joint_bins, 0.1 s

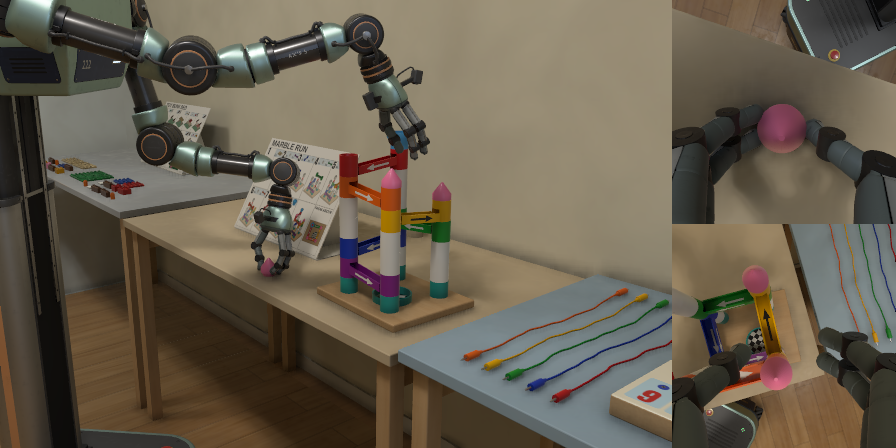R joints 64 -16 40 -2 -82 70, 754 -43 358, 36 17 -92, 52 -85 6, 56, tips 0 -37 146, 12 36 147, -12 36 147. L joints 7 2 76 17 -92 -31, 418 192 23, -15 -26 -96, -87 50 0, 32, tips 0 25 145, 12 -25 147, -12 -25 146. Torso joints 800. Base. Camera 771 -1382 566, -11 96 -26, 99 12 -1

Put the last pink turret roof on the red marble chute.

128 128 128 128 128 128 112 128 128 128 128 128 128 128 128 128 130 127 134 128 121 133 35 128 128 128 128 128 128 128 128 128 128 128 128 128
